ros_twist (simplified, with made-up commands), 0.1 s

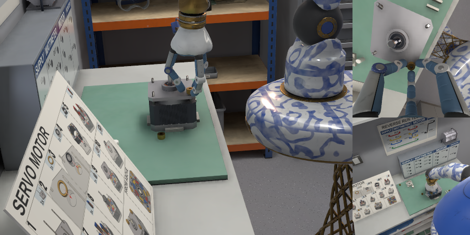R 364 45 115, 6 -6 -100, -98 18 -7, 23, tips 0 -20 146, 17 10 146, -17 10 146. Base. Camera 451 1180 583, -4 -90 -43, -100 7 -5

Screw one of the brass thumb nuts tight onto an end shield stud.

twist: {linear: {x: 0.004, y: 0.004, z: 0.003}, angular: {x: -0.03, y: -0.02, z: 0.02}}
gripper: {position: 0.023}
thumb: {thumb_x: 0.000, thumb_y: 0.000, thumb_z: 0.000}
index: {index_x: 0.000, index_y: 0.000, index_z: 0.000}
middle: {middle_x: 0.000, middle_y: 0.000, middle_z: 0.000}
cmd_vel: {linear: {x: 0.000, y: 0.000}, angular: {z: 0.00}}
